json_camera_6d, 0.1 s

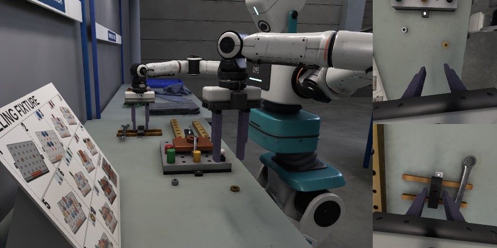R -208 18 1314, -1 97 24, -99 2 -13, 44. L 102 76 702, -2 97 24, 95 -6 30, 52. Base. Camera 372, 2 -97 -25
{"right": {"position": [-0.208, 0.018, 1.314], "rotation": [0.136, 0.243, -0.960, -0.991, 0.020, -0.135], "gripper": 0.044}, "left": {"position": [0.102, 0.076, 0.702], "rotation": [-0.301, -0.236, 0.924, 0.953, -0.057, 0.296], "gripper": 0.052}, "base": [0.000, 0.000, 0.000]}

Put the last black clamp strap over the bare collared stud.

{"right": {"position": [-0.208, 0.018, 1.314], "rotation": [0.135, 0.243, -0.961, -0.991, 0.020, -0.135], "gripper": 0.004}, "left": {"position": [0.103, 0.076, 0.702], "rotation": [-0.301, -0.236, 0.924, 0.953, -0.057, 0.296], "gripper": 0.052}, "base": [0.000, 0.000, 0.000]}
